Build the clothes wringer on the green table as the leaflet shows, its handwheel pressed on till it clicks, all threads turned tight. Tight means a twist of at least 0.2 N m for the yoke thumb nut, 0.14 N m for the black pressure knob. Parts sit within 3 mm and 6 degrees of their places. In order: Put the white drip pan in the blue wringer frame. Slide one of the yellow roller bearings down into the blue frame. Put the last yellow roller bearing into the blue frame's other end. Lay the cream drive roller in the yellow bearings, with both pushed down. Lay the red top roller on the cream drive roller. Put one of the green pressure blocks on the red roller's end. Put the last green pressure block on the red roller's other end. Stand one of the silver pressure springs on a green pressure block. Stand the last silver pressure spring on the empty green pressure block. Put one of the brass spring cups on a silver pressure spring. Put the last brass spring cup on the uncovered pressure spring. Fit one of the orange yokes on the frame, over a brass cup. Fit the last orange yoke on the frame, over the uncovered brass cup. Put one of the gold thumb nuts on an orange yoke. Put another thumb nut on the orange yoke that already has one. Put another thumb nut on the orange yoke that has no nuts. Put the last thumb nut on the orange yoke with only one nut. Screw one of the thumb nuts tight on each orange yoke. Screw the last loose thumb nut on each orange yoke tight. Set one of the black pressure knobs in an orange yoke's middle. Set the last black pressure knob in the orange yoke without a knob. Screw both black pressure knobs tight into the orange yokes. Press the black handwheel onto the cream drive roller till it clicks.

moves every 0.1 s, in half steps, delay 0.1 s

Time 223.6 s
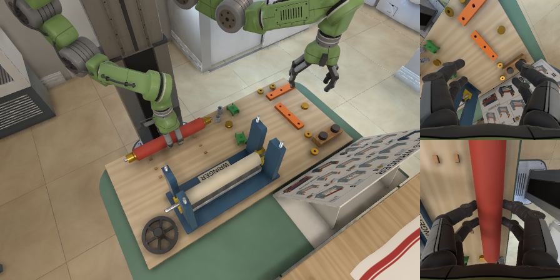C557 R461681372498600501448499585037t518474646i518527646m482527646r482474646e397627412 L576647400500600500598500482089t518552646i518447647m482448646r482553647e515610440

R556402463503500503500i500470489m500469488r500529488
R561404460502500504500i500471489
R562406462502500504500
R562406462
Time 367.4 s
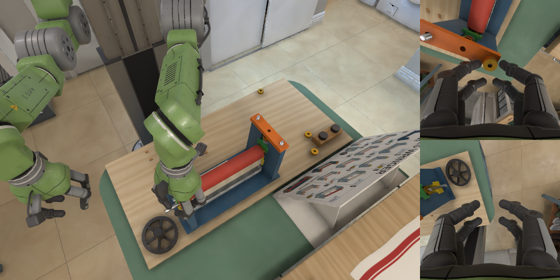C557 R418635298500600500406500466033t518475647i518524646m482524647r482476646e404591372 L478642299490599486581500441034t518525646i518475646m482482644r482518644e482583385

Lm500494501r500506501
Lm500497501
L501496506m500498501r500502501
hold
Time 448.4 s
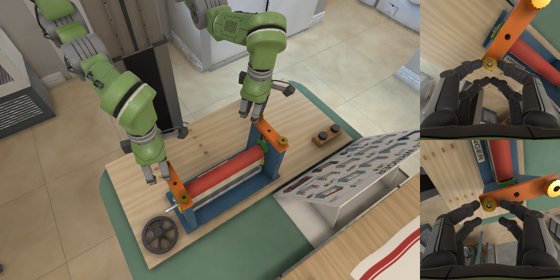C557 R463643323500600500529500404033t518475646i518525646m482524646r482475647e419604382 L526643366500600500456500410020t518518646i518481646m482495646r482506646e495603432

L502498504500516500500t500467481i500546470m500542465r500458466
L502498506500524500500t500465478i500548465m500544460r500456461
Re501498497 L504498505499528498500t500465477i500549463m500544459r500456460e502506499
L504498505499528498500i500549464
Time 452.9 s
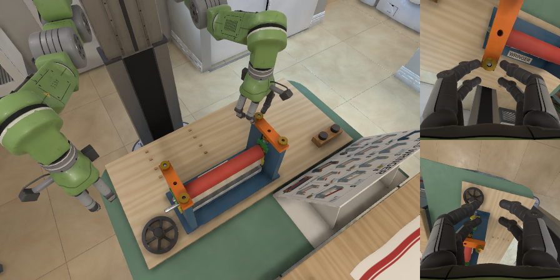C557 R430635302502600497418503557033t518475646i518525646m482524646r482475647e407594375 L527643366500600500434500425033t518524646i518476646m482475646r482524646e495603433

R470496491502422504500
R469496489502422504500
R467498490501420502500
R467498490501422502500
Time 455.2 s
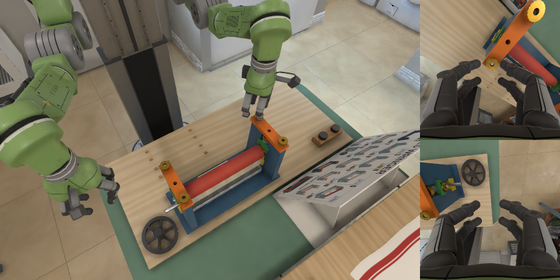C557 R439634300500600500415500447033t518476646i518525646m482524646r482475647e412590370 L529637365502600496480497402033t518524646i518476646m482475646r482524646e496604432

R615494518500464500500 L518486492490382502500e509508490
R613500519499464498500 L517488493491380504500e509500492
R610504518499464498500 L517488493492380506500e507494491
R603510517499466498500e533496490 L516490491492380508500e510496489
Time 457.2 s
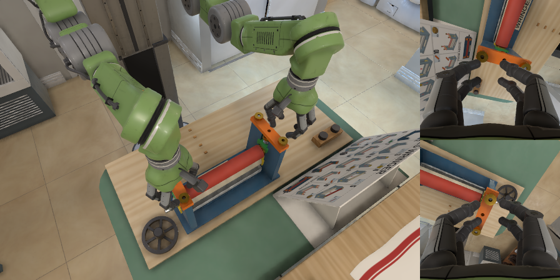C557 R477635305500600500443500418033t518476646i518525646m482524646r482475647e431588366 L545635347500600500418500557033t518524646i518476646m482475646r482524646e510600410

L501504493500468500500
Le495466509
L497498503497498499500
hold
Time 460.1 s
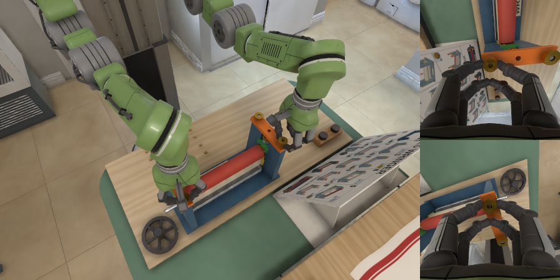C557 R480643307500600500400500493018t518483646i518517646m482506642r482495643e433597366 L549643342500600500480500598018t519517646i518483646m482494642r482505642e512599407

R514500496500618500500t500506498i500489497m500502501r500499501 L496498485500618500500t500489496i500518493m500503498r500497498
R512500493500618500500t500505498i500491497m500504501r500497501 L492500486498616501500t500491497i500515495m500501500r500499500
R511500491500616500500t500504499i500493498m500505502r500495502 L488498488498616501500t500492497i500513495m500499500r500500501
R508500488499616498500t500503499i500494498m500505502r500495502 L485498491500616500500i500513496m500499501r500501501
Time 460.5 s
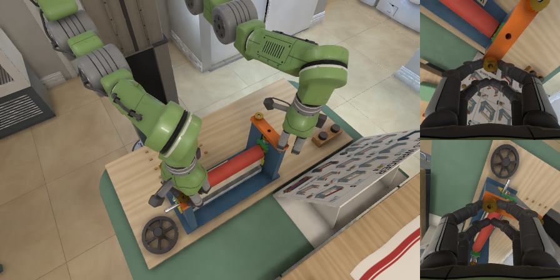C557 R484643305499600500430499572020t518482646i518518647m482509643r482493644e437600363 L548643339499600500561500579019t519517646i518483646m482493642r482506642e512595405

R504500485499616498500 L482500495499618498500t500493497i500512496
R502500484500618500500t500504499i500492498m500501500r500499500 L481498497500618500500t500494498i500511496m500499501r500501500
R498498486500618500500i500492497m500499499r500501499 L480498500500616500500m500498500r500502500
R494498485500616500500t500505498i500491497m500498499r500502499 L480498504500616500500m500499500
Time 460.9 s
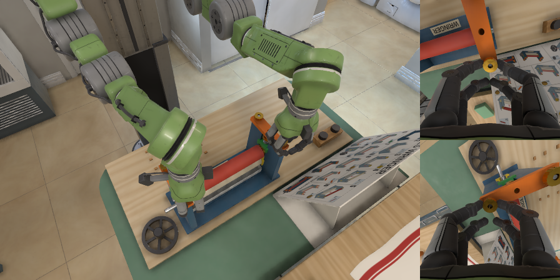C557 R485643302500600500508500600020t518482646i518518647m482513645r482489645e438602359 L544643337500600501600500505019t519518646i518482647m482492643r482507643e510591405

R490498487498616501500i500490497r500502499 L482496508500616500500
R486496488498616501500t500506498i500489496m500497499r500503499e503506492 L483496512500618500500t500492497i500513495m500502499r500498499e492500508
R485496491500618500500t500507498i500487496m500496499r500504499e501502493 L487496514498618501500t500490497i500515495m500504499r500496499e493506509
R482496495500618500500t500508497i500486495m500495498r500504498e499500492 L490496517500618500500e496506511
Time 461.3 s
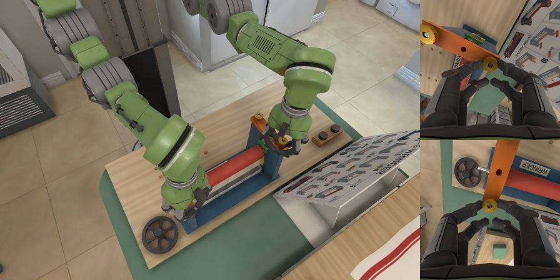C557 R483643299499600500580501559020t518482646i518518647m482510644r482491644e438604357 L541643338500600500570500428019t519518646i518482646m482491643r482508643e507591408

R481494497500616500500i500487496m500497499r500503499e491504495 L493496518500616500500m500503499r500497499e496498511
R481496502499616498500t500507498i500490497m500501500r500501500e496504495 L495496519500616500500t499492497i500514495m500501500r500499500e498502510
R480496504498618501500t500506498i500491497m500502501r500498501 L501494522500618500500t499494498i501511496m500497501r500502501e499502509
R482494510500616500500i500492497m500503501 L504494520500618500500t500496498i501509497m500495501r500505501e501500508
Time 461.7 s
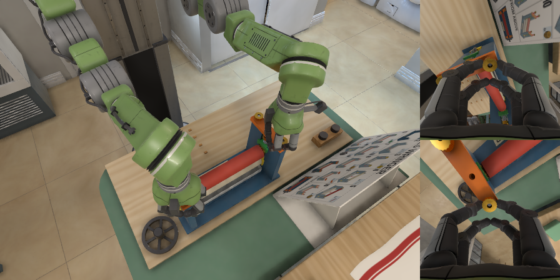C557 R479643298500600500598500478020t518482647i518517647m482509643r482494643e436606357 L540643342500600500492500400019t519518647i518482647m482493643r482507643e506592411

R483496512500616500500t500505498i500493497m500503501r500496501e497508497 L506496519500618500500t500496499i501507498m500494502r500506502e503500507
R485496515500616500500i500494498m500503501r500496501 L509496516500618500500t500497499i501506498m500495502r500506502e504496505
R488496518500614500500r500497501 L512496512500614500500t500495499i501508498m500499501r500502501e507498501
R492496517500600500500t501508497i500491497m500498499r500502499 L511498510500598500500t500494497i501510496m500502499r500498499
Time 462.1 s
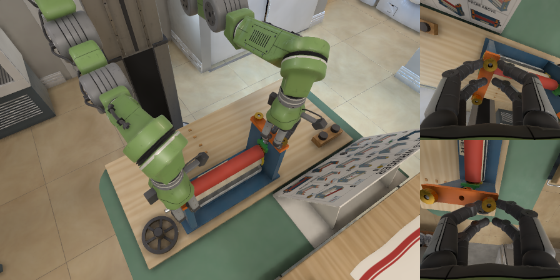C557 R476643300500600500548500412020t518481647i518517647m482512644r482490644e434608359 L542642345500600500419500441021t518518647i518482647m482487645r482513645e507592413

R496496515500578500500t500507498i500492497m500497499 L509498507500576500500t500495498i500507497m500502499r500498499
R498496510500544500500t500502499i500497499m500499499r500501499 L504496505500546500500t500498499i500502499m500500499r500499500
R498496505500516500500t500499500i500501500m500502501r500498501 Lt500501500i500499500m500498501r500502501
R497492503t500498500i500502500m500503501r500497501 L499494503t500502500i500498500m500497501r500503501
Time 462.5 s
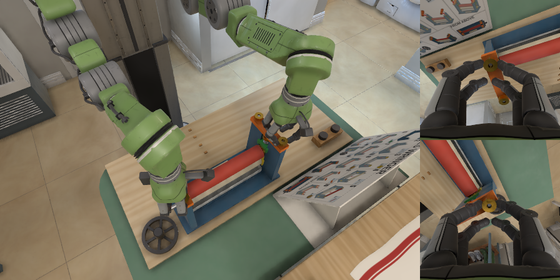C557 R476643302499600500503500400021t518481647i518517647m482510644r482491643e434608361 L544642346500600501401500484021t518519647i518482647m482488644r482511644e507590413

R497488503500494500500t500498500i500502500m500504501r500496501 L496490502498494501500t500502500i500498500m500496501r500504500
R499488498500470500500t500498500i500503500m500504500r500496500 L492488501500470500500t500502500i500497500m500496500r500504500
R499490494500442500500t500495500i500506500m500508501r500491501 L489490500500442500500t500505500i500494500m500492501r500508501
R502492490500414500500t500497500i500505500m500509502r500490502 L488496497500414500500t500504500i500495500m500492501r500508501
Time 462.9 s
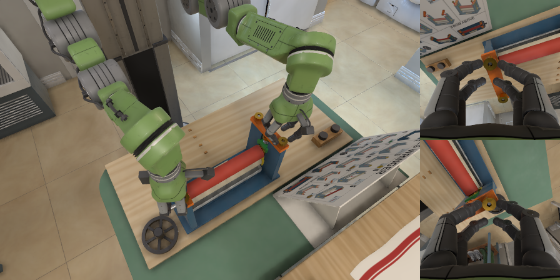C557 R476641301499600500517500401026t518478647i518520647m482514644r482487644e434605360 L543640346500600500405500470026t518521647i518479647m482484645r482515645e507590413

R506496489500394500500m500508502r500491502 L486498493500394500500i500497500m500493501r500507501
R509498490500384500500r500494501 L486498488500384500500r500505501
R511500491500384500500m500503501r500496501 L488498488500382500500
R513498494500384500500m500502500 L492498486500384500500
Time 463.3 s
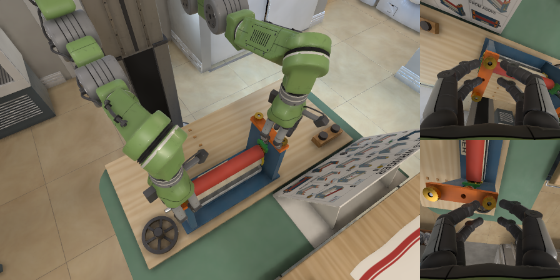C557 R478641298499600500581501441033t518475647i518524647m482523646r482478646e435601358 L540640343499600500453500412034t518525647i518475647m482477646r482523646e507595411

R514496498502384499500 L496498486500384500500
R517498504502382499500 L501498487502384499500
R516496506499382498500 L503498486500382500500
R516498511499384498500 L507498486499382498500
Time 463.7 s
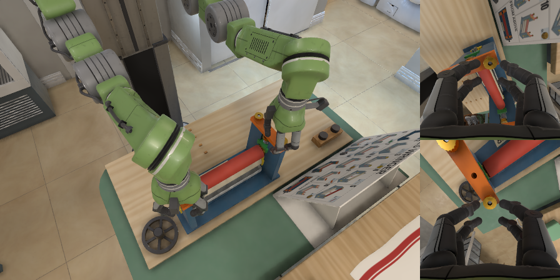C557 R482641298499600500597501523033t518475647i518524647m482524646r482476647e437596358 L540640340500600501535501406034t518525647i518475647m482476646r482524647e508598407

R512498512500384500500 L511500491500384500500m500499501
R509498516500384500500 L512498493500384500500
R508498518500384500500 L514498496500382500500
R504498520500384500500 L515498500500384500500
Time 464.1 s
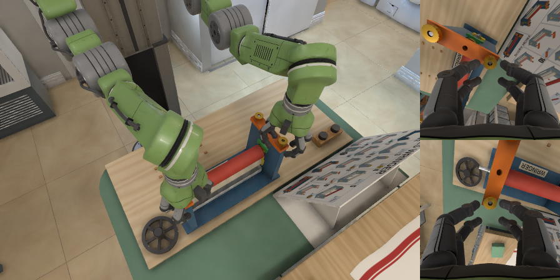C557 R484641300500600500547500588033t518475647i518524647m482524646r482476647e437593360 L543640337500600500594500466034t518525647i518475647m482475647r482524647e510601403

R501498522500384500500 L517498504499384498500
R495498519500384500500 L517496508499384498500
R491498519500382500500 L514496512500384500500
R488498518500382500500 L513498514500384500500
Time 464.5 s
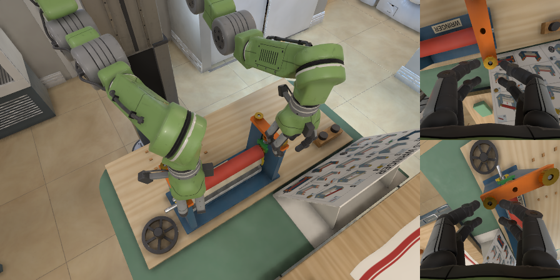C557 R485641303500600500464500593033t518475647i518524647m482524646r482476647e436591364 L547640337500600500588500548034t518525647i518475647m482475647r482524647e513603403

R486500517500382500500e491496508 L509500516500382500500
R484502513502384499500e492506506 L506500519500382500500
R482504508502384499500e491504504 L502502521500384500500
R480502504500384500500 L498502520500384500500
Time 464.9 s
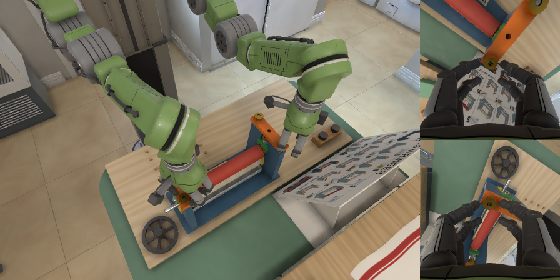C557 R482641306500600500406500534033t518475647i518524647m482524646r482476647e433591366 L549641340500600500520500598034t518525647i518475647m482475647r482524647e514606404

R479504502500384500500t500504500i500497500m500498500r500503500e492504501 L494504522500384500500t500497500i500504500m500504500r500497500
R480506500500384500500t500506500i500494500m500495500r500506500 L490504522500384500500t500494500i500506500m500506500r500495500
R482504495500386500500e495506493 L488502518500386500500i500506500
R486502493500400500500t500505500i500494500m500495500r500506500 L488502514500402500500t500494500i500506500m500506500r500495500
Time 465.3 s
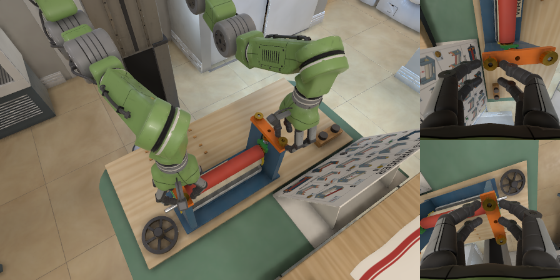C557 R478642306500600500412500452026t518479647i518521647m482522646r482479647e431591367 L548642344500600500440500580026t518521647i518479647m482479647r482521647e512608407

R491500493500424500500t500502500i500498500m500499500r500502500 L489500509500424500500t500496499i500507498m500506498r500495499
R494498496500456500500t500508497i500490496m500491497r500510496 L492500506500456500500t500489495i500517493m500516493r500485494
Rt500515494i500479491m500482493r500519492 Lt500482492i500526488m500524488r500477489
Rt500517493i500476489m500478491r500522490 Lt500485493i500522490m500518492r500482492
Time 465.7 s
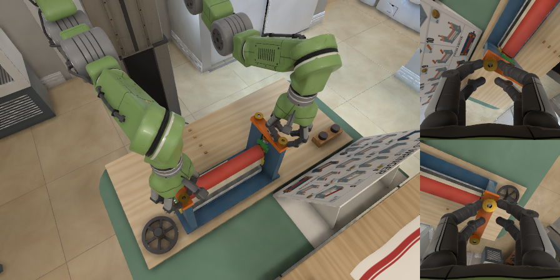C557 R477643305500600500444500417020t518482647i518518647m482516645r482486645e431590366 L546642345500600500411500545019t518518646i518483646m482490643r482511644e511608409

Rt500515494i500479491m500486494r500513494 Lt500485494i500521491m500509496r500491496
R497498503500506500500t500513495i500482493m500495498r500505498 L499496503500504500500t500486495i500519492m500506498r500493498
R501498506500528500500t500511496i500485495m500498500r500502500 L503496501500528500500t500487495i500518493r500494498
R504498509500558500500t500509497i500488496m500500501r500500501 L506496498500558500500m500505498r500495498
